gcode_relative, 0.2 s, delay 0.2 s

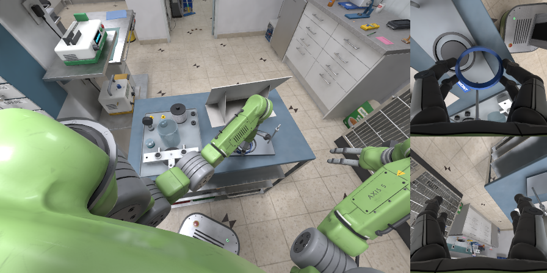R 493 -352 280, 41 -15 -90, 3 99 -15, 126, tips 18 -74 147, 18 74 147, -18 74 147, -18 -74 147. L 516 18 107, -2 1 -100, -99 10 2, 79, tips 19 49 147, 18 -46 146, -18 -46 146, -18 49 146. Base. Head 24 57. Camera 97 27 767, 49 22 -84, 41 -91 0

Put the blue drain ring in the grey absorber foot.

T2 G91 G1 X14.8 Y-2.9 Z-21.6 A0.1 B-0.3 C0.2 S64.4
